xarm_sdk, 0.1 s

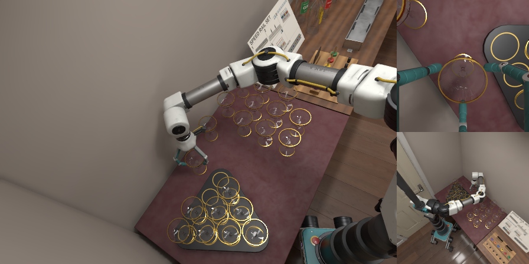R 627 -305 114, 0 0 -100, -3 100 0, 86, tips 0 -50 200, 43 25 200, -43 25 200. Base. Camera 378 147 1069, 21 -51 -83, -98 -7 -20
arm.set_servo_cartesian([626.6, -305.1, 114.0, -180.0, 0.1, -178.1])
arm.set_gripper_position(420)
arm.move_thumb(0.0, -49.6, 199.9)
arm.move_index(42.6, 24.6, 199.6)
arm.move_middle(-43.2, 24.9, 199.6)
base.move(0.0, 0.0, 0.0)

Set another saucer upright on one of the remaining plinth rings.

arm.set_servo_cartesian([626.5, -305.1, 114.3, -180.0, 0.1, -178.1])
arm.set_gripper_position(329)
arm.move_thumb(0.0, -34.6, 197.3)
arm.move_index(23.8, 13.4, 196.6)
arm.move_middle(-23.4, 13.7, 196.5)
base.move(0.0, -0.2, 0.0)
